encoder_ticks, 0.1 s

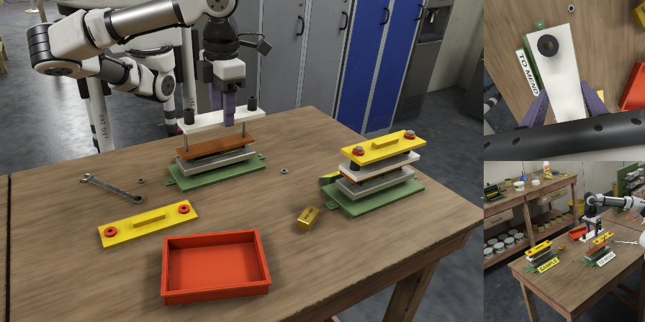R joints 56 117 -66 102 -57 105 -33, 655 30 1020, 0 0 -100, 100 0 0, 52. Torso joints 472. Base. Camera 1266 -254 1343, -74 40 -55, 47 88 1
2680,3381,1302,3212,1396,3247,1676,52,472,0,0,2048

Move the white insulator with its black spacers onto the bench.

2647,3367,1261,3172,1358,3236,1648,45,472,0,0,2048
